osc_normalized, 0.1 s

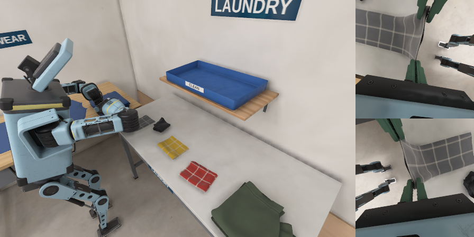R 368 -19 116, 18 24 -95, 98 -5 17, 11. L 362 95 117, 17 -25 -95, -99 -3 -16, 2. Base. Camera 138 -1071 860, 48 65 -59, 78 -62 -6

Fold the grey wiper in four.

[0.000, 0.000, 0.000, 0.000, 0.000, 0.000, 0.90, 0.000, 0.000, 0.000, 0.000, 0.000, 0.000, 1.00, 0.028, 0.000, 0.000]
